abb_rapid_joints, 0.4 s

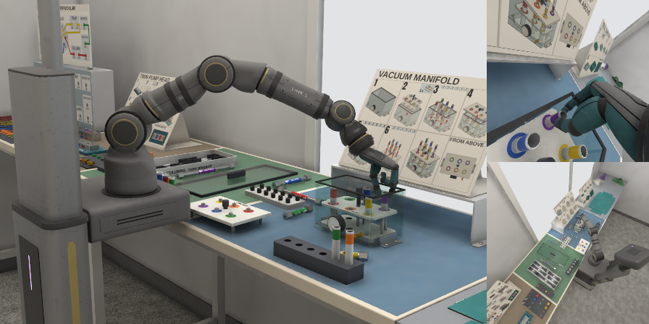R joints 41 51 -5 64 -26 30 44, 494 -461 111, 2 -6 -100, 38 -92 7, 6, tips 13 25 104, 14 49 106, 5 38 52. Torso joints 583. Base. Camera -734 -1439 553, 61 76 -23, 78 -63 0
MoveAbsJ [40.6,51.1,-4.7,63.9,-26.4,30.2,44.3], vmax, fine, tool0;
g_MoveTo 5.5;
Set_thumb [13.2,25.4,104.2];
Set_index [13.6,49.0,105.6];
Set_middle [5.5,38.2,52.5];
Set_torso [583.1];
Set_base [0.0,0.0,0.0];

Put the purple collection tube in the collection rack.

MoveAbsJ [40.6,51.2,-4.7,63.9,-26.4,30.2,44.3], vmax, fine, tool0;
g_MoveTo 13.0;
Set_thumb [13.0,20.7,104.3];
Set_index [12.0,55.5,105.8];
Set_middle [5.5,38.2,54.5];
Set_base [0.0,-0.1,0.0];
